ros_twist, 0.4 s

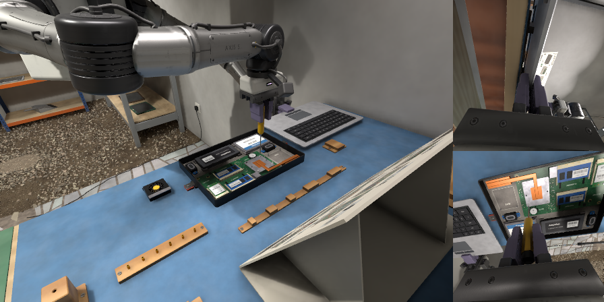R 578 -102 145, 0 0 -100, -66 -75 0, 16. L 639 231 13, 75 -66 0, 0 0 100, 5. Base. Camera 659 -672 406, -26 80 -54, 96 26 -7

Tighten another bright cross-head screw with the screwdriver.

right_twist: {linear: {x: 0.002, y: 0.005, z: 0.001}, angular: {x: 0.00, y: 0.00, z: 2.23}}
right_gripper: {position: 0.000}
left_twist: {linear: {x: 0.000, y: 0.000, z: 0.000}, angular: {x: 0.00, y: 0.00, z: 0.00}}
left_gripper: {position: 0.000}
cmd_vel: {linear: {x: 0.000, y: 0.000}, angular: {z: 0.000}}
